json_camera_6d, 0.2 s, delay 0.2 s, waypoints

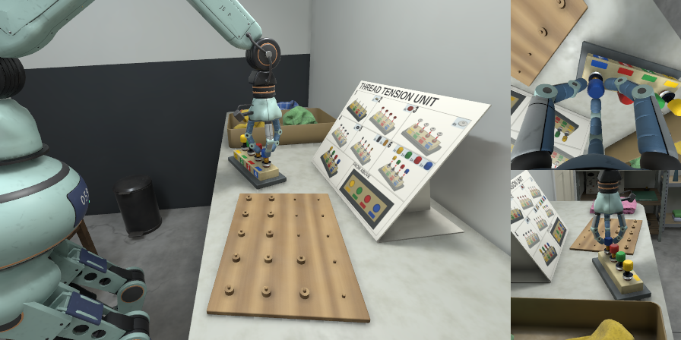R 30 -61 727, 5 90 43, -19 -41 89, 32, tips 0 -24 146, 21 12 147, -21 12 147. Camera 1118, -5 -90 -43
{"arm": {"position": [0.030, -0.061, 0.727], "rotation": [-0.981, 0.125, -0.150, -0.189, -0.413, 0.891], "gripper": 0.032, "thumb": [0.000, -0.024, 0.146], "index": [0.021, 0.012, 0.147], "middle": [-0.021, 0.012, 0.147]}}

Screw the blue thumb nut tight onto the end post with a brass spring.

{"arm": {"position": [0.030, -0.062, 0.727], "rotation": [-0.414, 0.407, -0.814, -0.909, -0.140, 0.392], "gripper": 0.031, "thumb": [0.000, -0.024, 0.146], "index": [0.020, 0.012, 0.147], "middle": [-0.021, 0.012, 0.147]}}
